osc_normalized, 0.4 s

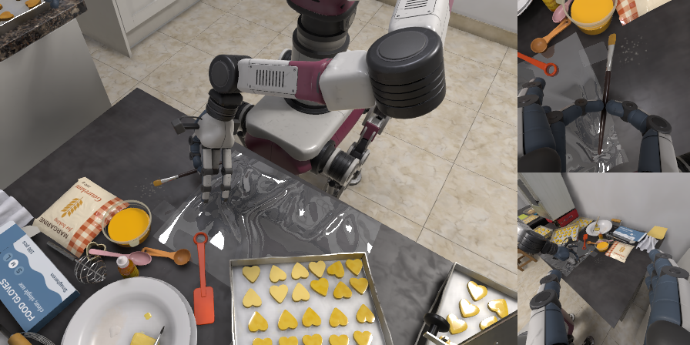R 508 -318 321, 64 62 -45, 65 -75 -12, 126, tips 0 -75 145, 23 74 147, 0 74 147, -23 74 147. L 591 18 56, 47 -11 -88, -44 -89 -12, 2, tips 0 12 129, 23 -88 140, 0 -8 131, -23 -88 140. Camera 936 420 755, -48 -34 -81, -58 82 0

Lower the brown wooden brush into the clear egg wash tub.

[0.000, 0.000, 0.000, 0.000, 0.000, 0.000, -1.00, 0.000, 0.000, 0.000, 0.000, 0.000, 0.000, 0.000, 0.000, 0.000, 0.000, 0.000, 0.000, 0.052, -0.007, 0.091, -0.005, 0.021, 0.028, 1.00, 0.000, 0.000, 0.000, 0.000, 0.000, 0.000, 0.000, 0.000, 0.000, 0.000, 0.000, 0.000]
